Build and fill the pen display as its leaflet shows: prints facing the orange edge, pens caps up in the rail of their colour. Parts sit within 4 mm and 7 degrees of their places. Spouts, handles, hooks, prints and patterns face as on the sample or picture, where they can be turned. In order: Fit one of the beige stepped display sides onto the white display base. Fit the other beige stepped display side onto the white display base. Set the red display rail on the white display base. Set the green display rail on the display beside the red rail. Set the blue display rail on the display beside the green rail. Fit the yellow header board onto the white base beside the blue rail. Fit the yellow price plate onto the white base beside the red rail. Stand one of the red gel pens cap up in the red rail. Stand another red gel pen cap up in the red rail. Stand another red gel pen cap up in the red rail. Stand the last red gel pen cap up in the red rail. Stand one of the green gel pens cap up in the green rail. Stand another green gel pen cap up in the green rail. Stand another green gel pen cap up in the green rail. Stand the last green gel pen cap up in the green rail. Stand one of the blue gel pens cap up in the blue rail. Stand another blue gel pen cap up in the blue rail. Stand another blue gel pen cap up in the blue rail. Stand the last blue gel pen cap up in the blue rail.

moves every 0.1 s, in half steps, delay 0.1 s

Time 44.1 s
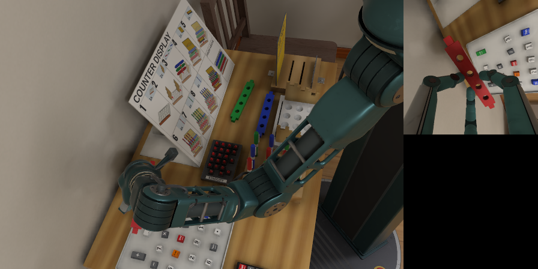C555 R444699342469592526528534410030t500478651i523513652m482511651e516689335

R589502423520490520500
R592506429518488518500
R595512436516486516500
R596522450513482509500
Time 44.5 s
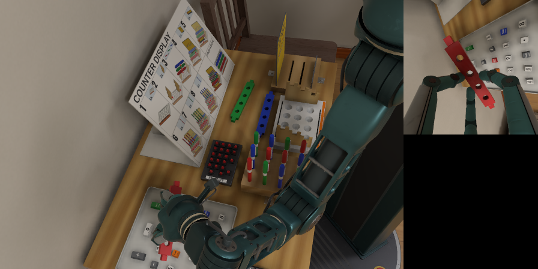C555 R462698326454581535527551418030t500478651i523513652m482511651e534696329

R594534466506480503500
R577552490493480491500
R553562514480482480500
R529564533469486473500
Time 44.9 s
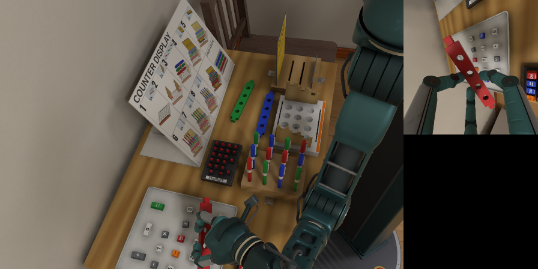C555 R480705318446578531536555425030t500478651i523513652m482511650e549703335

R516556540461490472500
R508544539459492473500
R507532533460494478500
R505522525467496484500
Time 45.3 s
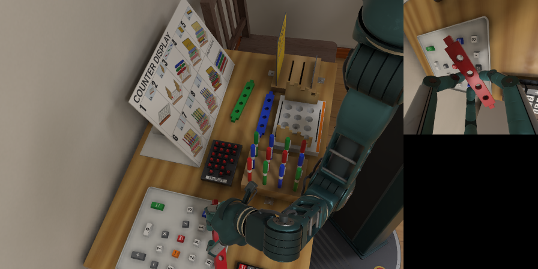C555 R485717325461592505550526418030t500478651i523513652m482511650e554706347

R504514517477498490500
R501508508
R500502502
hold
